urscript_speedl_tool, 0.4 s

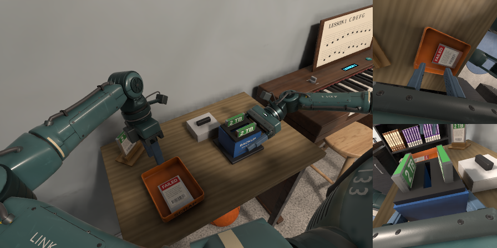R 142 514 473, -84 34 -42, -45 0 89, 88. L -120 439 352, 16 97 -20, 61 -26 -75, 41. Base. Camera 553, -5 68 73, 100 8 0

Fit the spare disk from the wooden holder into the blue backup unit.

speedl(in_tool([0.000, 0.000, 0.000, 0.00, 0.00, 0.00]), a=5) # right
rq_move(74) # right
speedl(in_tool([-0.025, -0.185, -0.115, 0.32, 0.09, -0.58]), a=5) # left
rq_move(173) # left
set_base([0.000, 0.000, 0.000])
